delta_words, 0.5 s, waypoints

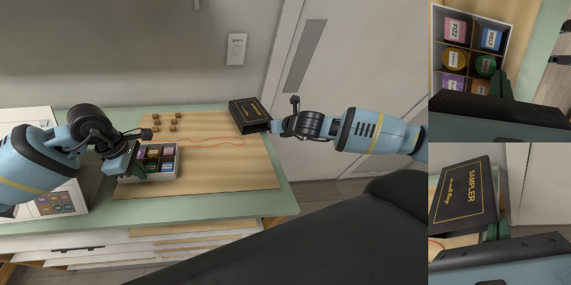R 241 448 516, -18 64 74, 97 0 24, 2. L -217 425 261, 20 98 2, 8 0 -100, 2. Base. Head -18 47. Camera 1379, 0 73 68, 100 0 0

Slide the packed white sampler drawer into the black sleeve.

R left 26 up 87 near 6 ccw 27 close 2 L right 19 up 74 away 11 tipaway 3 ccw 1 close 2 B500500500 E499500
